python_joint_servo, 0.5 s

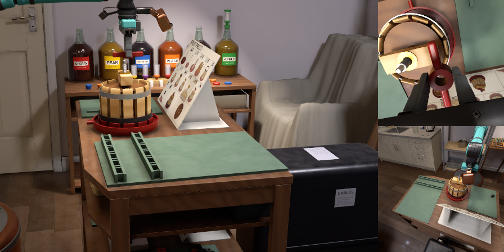R joints 11 6 82 0 91 -2, 709 -128 260, 0 0 -100, 17 99 0, 35. Camera 155 -1996 594, 37 88 -30, 92 -39 1
arm.servo_j([0.195, 0.110, 1.432, -0.001, 1.595, -0.028])
arm.gripper.move(0.035)

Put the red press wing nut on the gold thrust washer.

arm.servo_j([0.252, 0.099, 1.396, 0.001, 1.641, -1.200])
arm.gripper.move(0.001)
